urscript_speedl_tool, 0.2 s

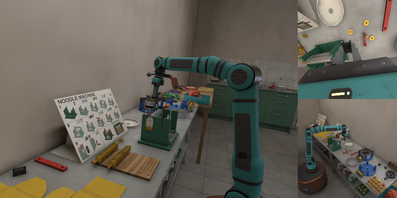R 62 226 1195, -11 99 -5, 37 9 92, 25. Base. Camera 455, 2 21 98, 100 -8 0

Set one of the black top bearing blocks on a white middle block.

speedl(in_tool([-0.001, -0.003, -0.001, 0.00, 0.00, 0.00]), a=5)
rq_move(255)
set_base([0.008, 0.146, 0.00])
